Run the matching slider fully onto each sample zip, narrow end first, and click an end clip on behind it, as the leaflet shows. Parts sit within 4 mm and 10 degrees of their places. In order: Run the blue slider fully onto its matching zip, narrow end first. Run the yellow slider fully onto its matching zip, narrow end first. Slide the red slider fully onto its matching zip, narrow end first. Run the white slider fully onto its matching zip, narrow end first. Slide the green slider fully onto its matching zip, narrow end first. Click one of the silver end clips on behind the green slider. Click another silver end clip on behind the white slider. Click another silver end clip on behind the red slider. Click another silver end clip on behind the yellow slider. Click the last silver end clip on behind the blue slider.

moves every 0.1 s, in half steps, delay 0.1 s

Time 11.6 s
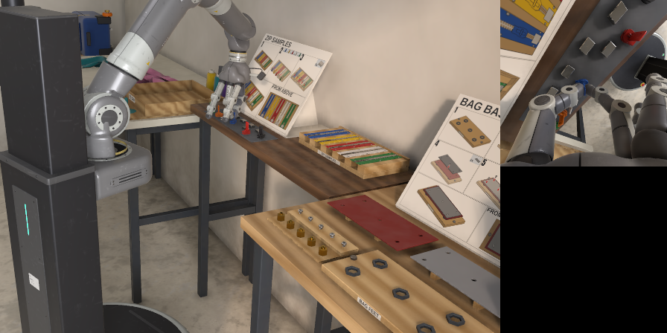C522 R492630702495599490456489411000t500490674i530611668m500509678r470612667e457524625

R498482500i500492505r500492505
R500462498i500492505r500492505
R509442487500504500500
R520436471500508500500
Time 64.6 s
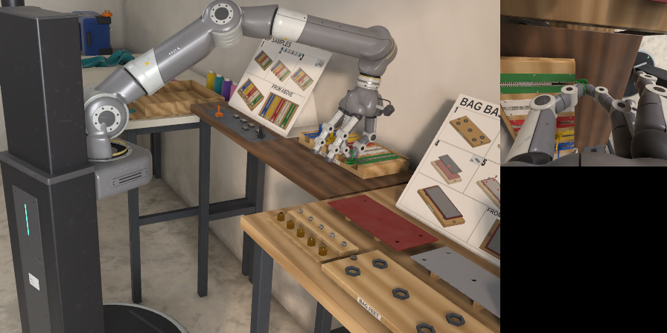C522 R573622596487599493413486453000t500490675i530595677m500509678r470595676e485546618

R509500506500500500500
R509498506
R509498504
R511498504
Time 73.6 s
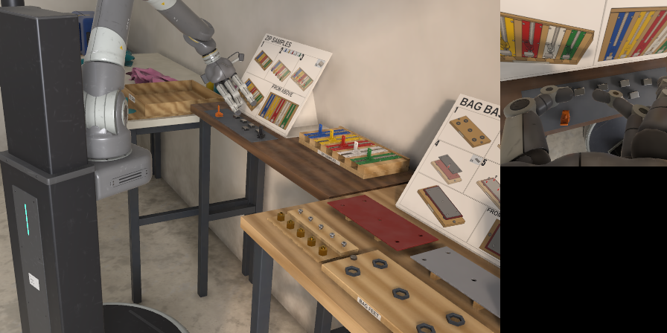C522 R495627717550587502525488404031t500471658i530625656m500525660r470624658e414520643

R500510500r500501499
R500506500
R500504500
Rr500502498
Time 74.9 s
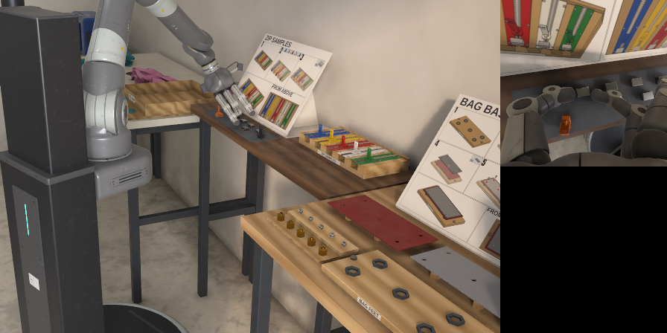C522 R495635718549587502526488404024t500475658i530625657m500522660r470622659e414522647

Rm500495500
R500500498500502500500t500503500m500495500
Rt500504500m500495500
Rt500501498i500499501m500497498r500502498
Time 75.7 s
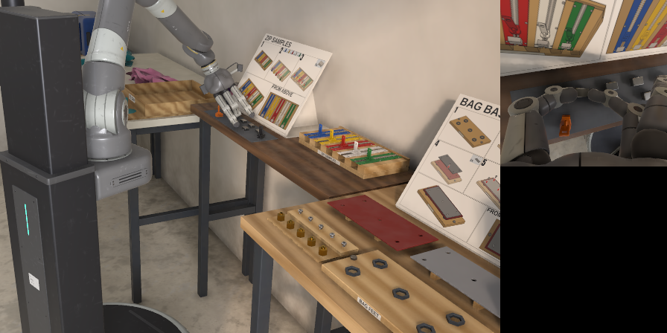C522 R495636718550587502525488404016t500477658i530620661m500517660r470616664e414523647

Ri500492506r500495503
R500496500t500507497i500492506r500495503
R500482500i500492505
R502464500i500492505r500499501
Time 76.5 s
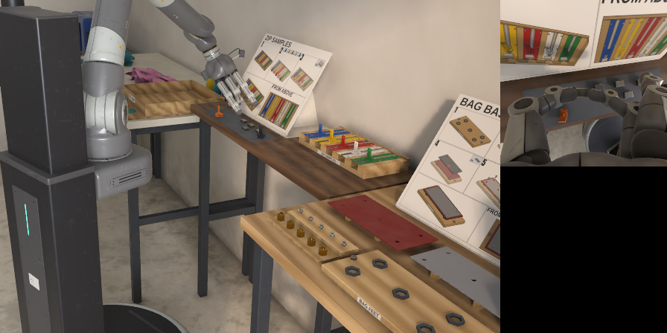C522 R497622715550587503526488404016t500477658i530602673m500517660r470608671e414518640

R565492403500496500500i500497501
R568498396
R566502395500498500500i500497501
R566504395500496500500i500496501
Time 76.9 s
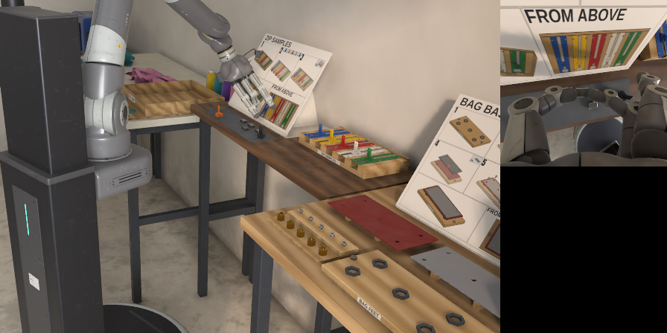C522 R511620693550587504528488405016t500477658i530598675m500517660r470608670e418512628

R568502396500496500500
R568500396500496500500
R568502396500496500500
R566502395500496500500
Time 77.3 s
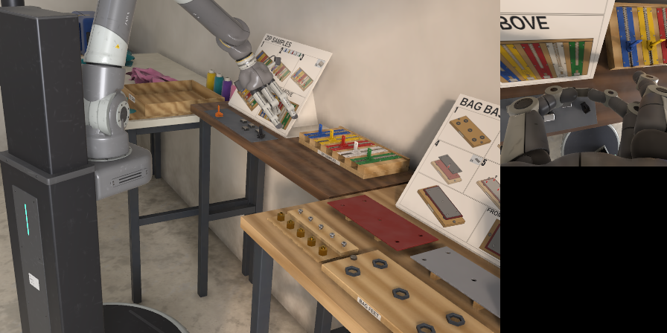C522 R526620670549587506532488406016t500477658i530594676m500517660r470608670e423509618

R566500395500496500500
R566500397500496500500
R566500399500496500500
R565502403500496500500
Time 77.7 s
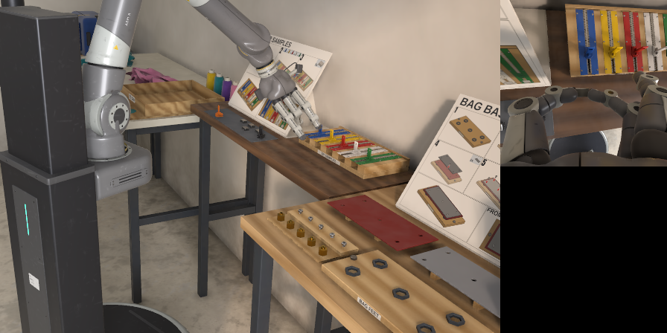C522 R541621647549587508535489407016t500477658i530594676m500517660r470608670e429508611

R562502405500496500500
R562502407500496500500
R562500405500496500500
R563502403500496500500
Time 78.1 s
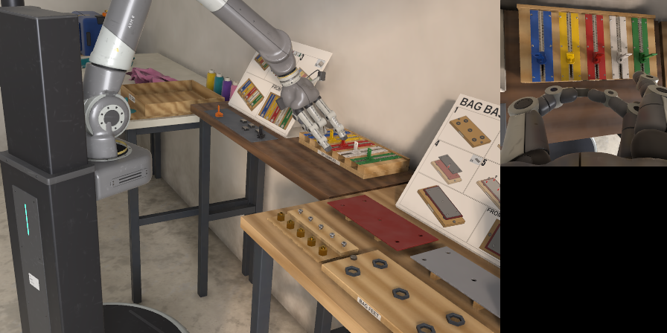C522 R555621626548587509538489408016t500477658i530594676m500517660r470608670e438509606

R563502401500496498500
R565502401500496498500
R563504413
R558506434
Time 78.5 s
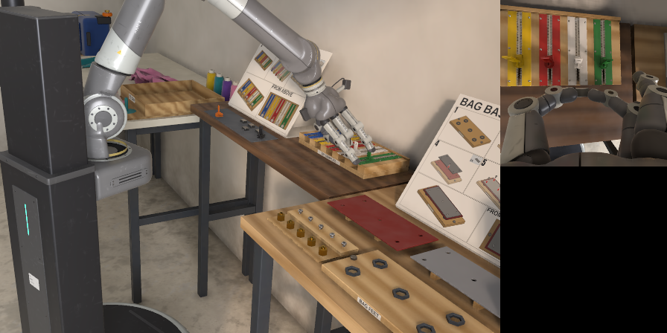C522 R569622605548587510540488409016t500477658i530594676m500517660r470608670e449512599

R546508463
R533512490
R519512506
R509510506
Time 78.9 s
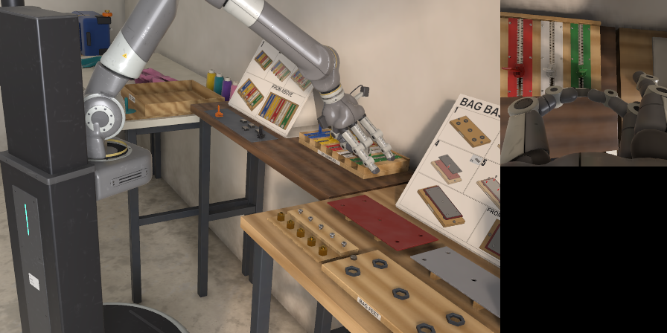C522 R578624599548587511541489409016t500477658i530594676m500517660r470608670e458516596

R504504503
hold
R500502502
R500502500
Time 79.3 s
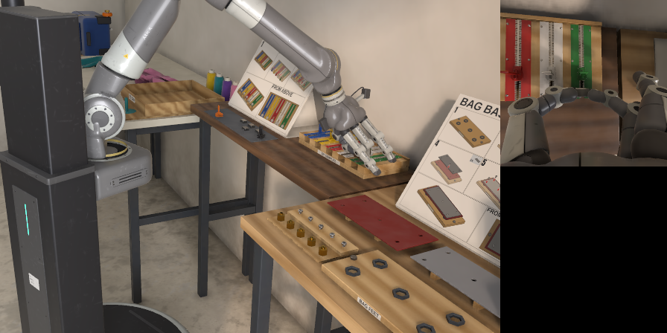C522 R579625599548587510540488409016t500477658i530594676m500517660r470608670e460517597

hold
hold
R500500500500498500500
hold
hold
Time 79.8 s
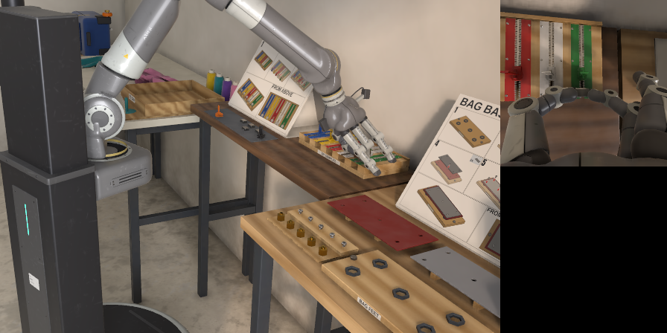C522 R579626599548587511541488409016t500477658i530594676m500517660r470608670e460517597

R498504498
R496508497498498500500
R498510498
R500508500500500500500
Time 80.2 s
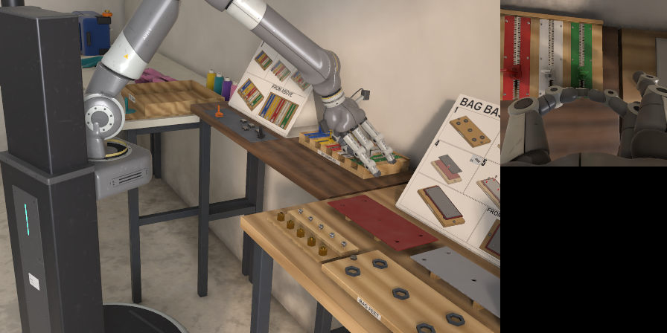C522 R579626599548587511542488410016t500477658i530594676m500517660r470608670e460517596

R500508500
R500510500
R500516500
R500520500
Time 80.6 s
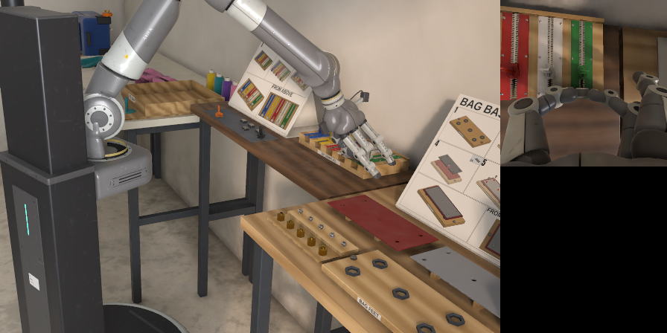C522 R579628599549587511542488410016t500477658i530594676m500517660r470608670e461518596

R500524500
R500526500
hold
R500522500
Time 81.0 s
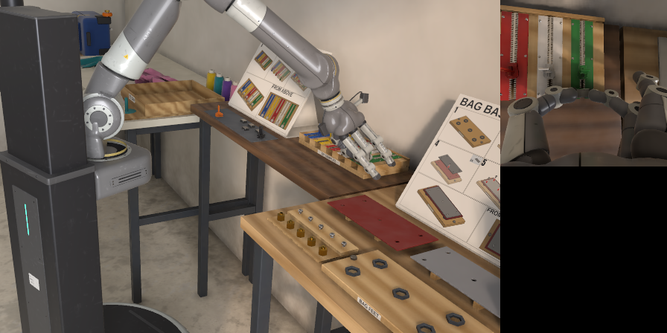C522 R579628599549586511541488410017t500478657i530594676m500518659r470608670e461518596

R500514500
R500506500
R500500500
R500492500
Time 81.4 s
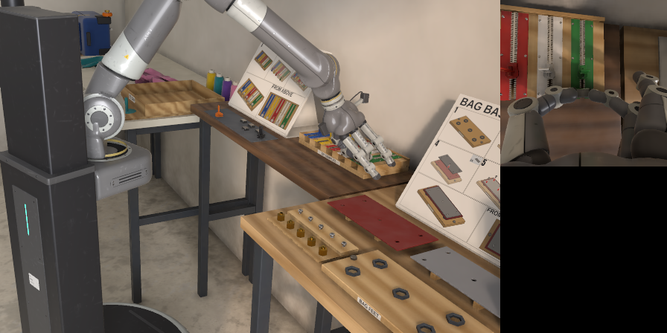C522 R579628599548587511542488410017t500478657i530594676m500518659r470608670e461518596

R500492500
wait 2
R500496500t500504498m500494497
R500498500t500500499m500500499
Rt500498500m500502500
Rt500497500m500503500
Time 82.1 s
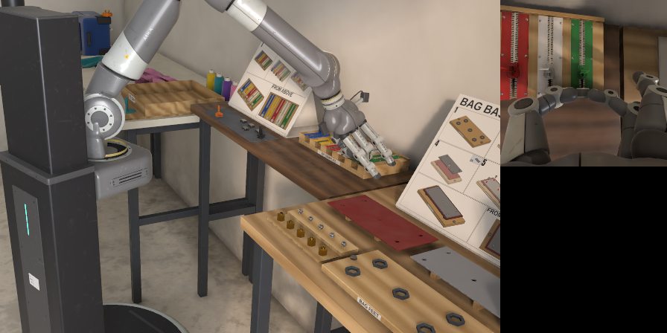C522 R579628599548587511542488410016t500477658i530594676m500517660r470608670e460518596

Rt500495500m500505500
Rt500495500i500514493m500508500r500508494
Ri500520489m500506500r500511492
Rr500509494
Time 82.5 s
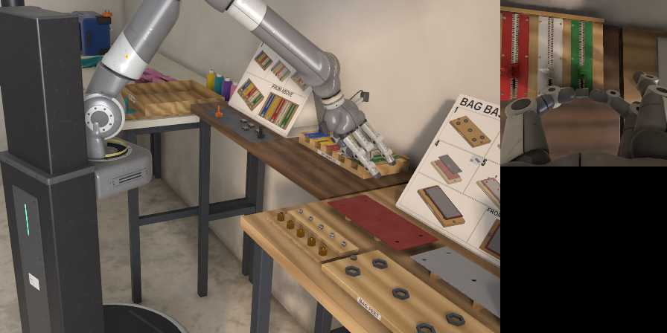C522 R579627599549587511542488410025t500473658i530597675m500522660r470609670e460518596

R498498500i500517488
R496484499r500506495
R490468500i500509493r500508493
R475454513t500501500i500505496
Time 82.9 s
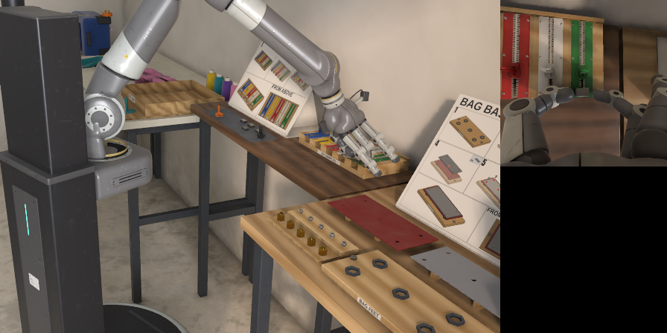C522 R579626599548587511542488410031t500471658i530619661m500526660r470618663e460517596

R458452534500502500500
R444470566500504500500r500502498
R435490589500508500500
R433502599500508502500
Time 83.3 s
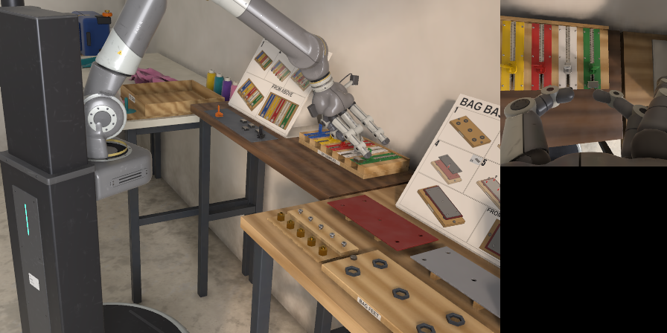C522 R570617606549586510540488409030t500472658i530624657m500526660r470624657e449512599

R435502599498508502500
R438502593498510500500
R438502593500510500500e459492522
R438500591500510502500
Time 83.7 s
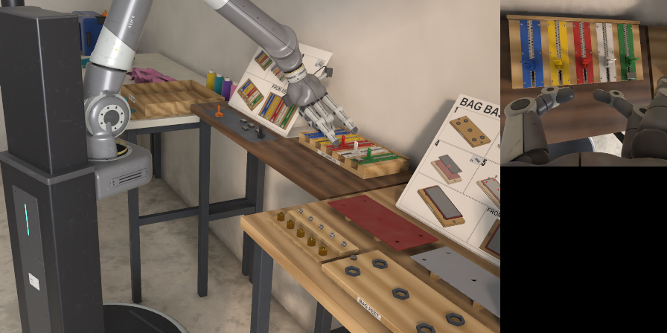C522 R556618627550586506534488407030t500472658i530624657m500526660r470625657e437509606

R439500590500510502500
R436502595500510500500
R433502597500512500500
R433502599500512500500
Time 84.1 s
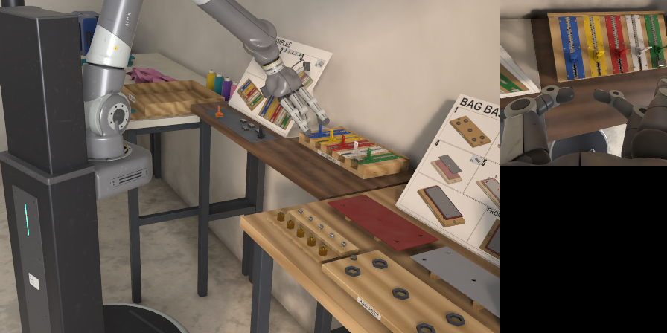C522 R542618647550587503527488404030t500472658i530624657m500526660r470625657e429508611

R432502600500512500500
R433502599500510502500
R432502600500510502500
R432504600500510500500
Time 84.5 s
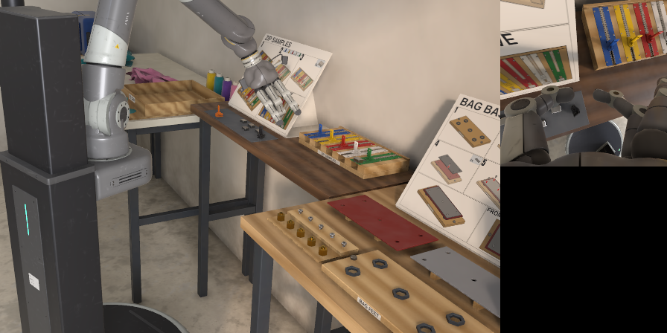C522 R527618669550587498518488402030t500472658i530624657m500526660r470625657e423509619

R432504600500510500500
R435510597500508500500
R438520591500506500500
R447528579500506500500
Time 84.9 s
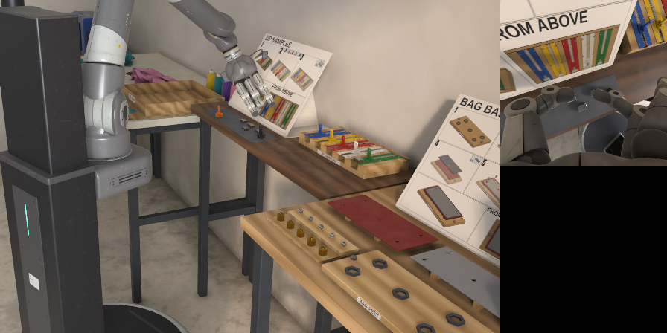C522 R512619691550587494510488401030t500472658i530624657m500526660r470625657e418513631

R459534559
R476536536
R488530518502500500500
R494522507
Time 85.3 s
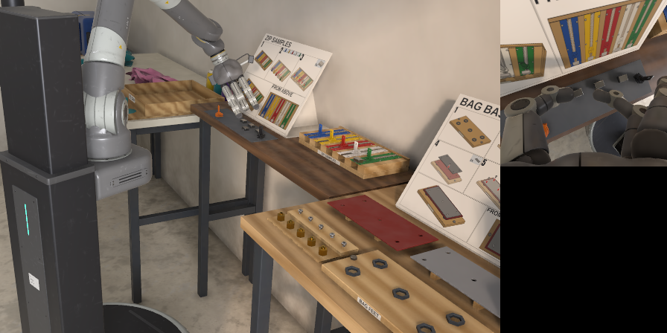C522 R503626704550586492507487401030t500472658i530624657m500526660r470625657e415519641

R498514502
R500508500
hold
hold
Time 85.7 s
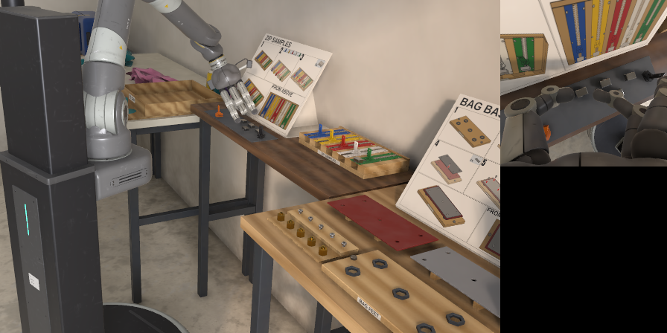C522 R502630705550587493507488401030t500472658i530624657m500526660r470625657e415520643

hold
R500512500500498500500
R498524500500496500500
R498524500500496500500
R498520498t500504500m500495500
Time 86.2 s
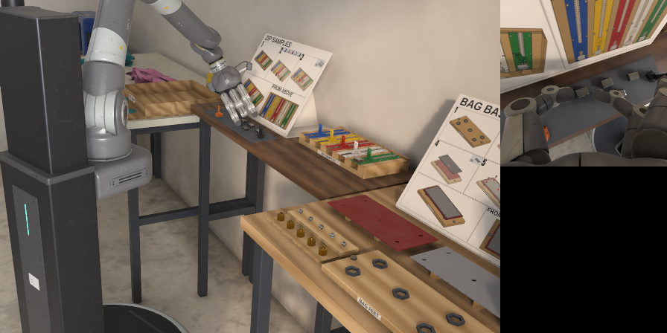C522 R502633705550587494509488401030t500472658i530624657m500526660r470625657e415520644

R498514498t500505500
R500508500m500495500
R500504500t500503500m500495500
Rt500503500m500495500
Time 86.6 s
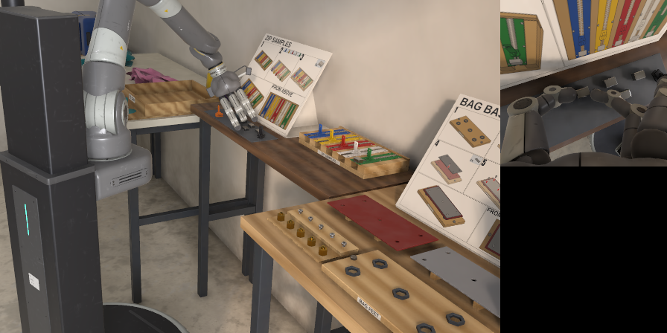C522 R501636705550587494509488401022t500476658i530624657m500521660r470625657e415521645

R500500500t500498500m500499500
Rt500501498i500498501m500496497r500498502
Rt500503497i500493506m500492495r500493506
Rt500505497i500493506m500490495r500493506
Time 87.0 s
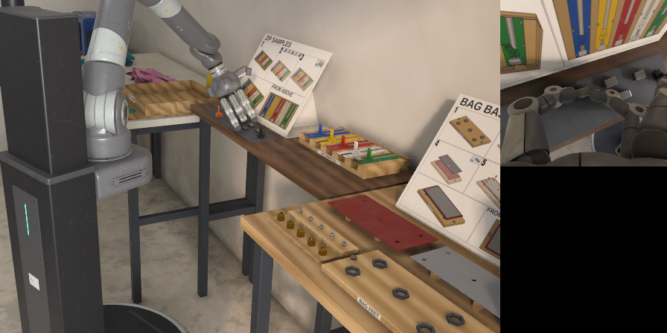C522 R501636705550587494510488401020t500476658i530624658m500519660r470624657e415521645

Rt500504499i500492506m500494498r500492506
Rt500502499i500492506m500496499r500492506
Ri500492506r500492506
Ri500492505r500492505
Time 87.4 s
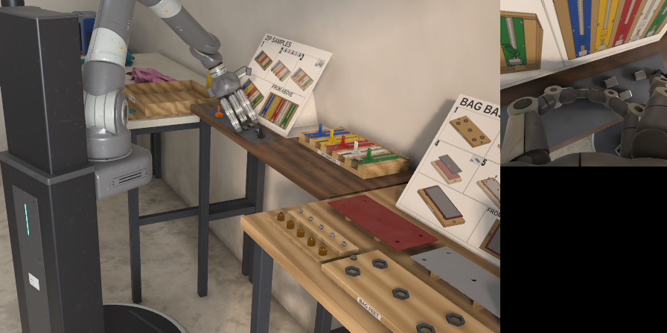C522 R501636705550587494510488401017t500477657i530615665m500517659r470615664e415521645

R500498500t500504499i500492505m500495498r500492505
R500482500i500492505m500493498r500492505e507492487
R502462500t500505498i500492505m500492497r500492505
R506438493500498500500i500492504m500493497r500492505
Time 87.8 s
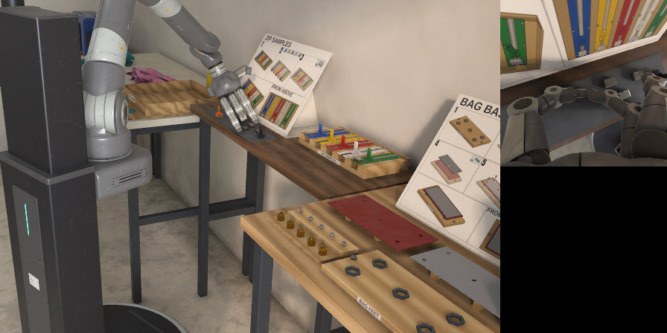C522 R501635705550587494510488401017t500477658i530605671m500517660r470608669e416521644

R512426482t500503499i500496502m500496498r500492504
R532444452500496500500i500498501m500495497
R555474421500494502500t500504498i500498501m500494497
R569492404500492502500t500505498i500497501m500493496r500497501
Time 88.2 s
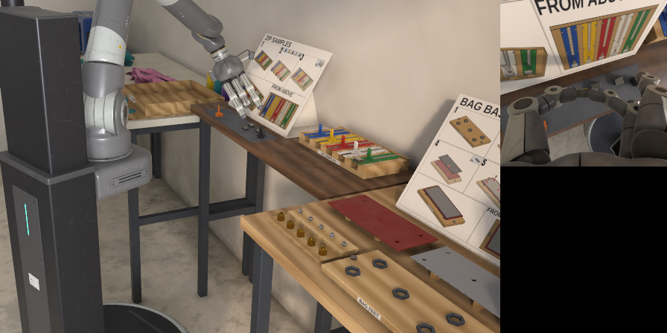C522 R505621700550586495512488401016t500477658i530599675m500517660r470598675e416515635

R570498398500490500500m500492496
R568502396500490500500t500506497i500498501m500491495r500498501
R570502396500490500500t500507497m500490495
R570502398500488500500
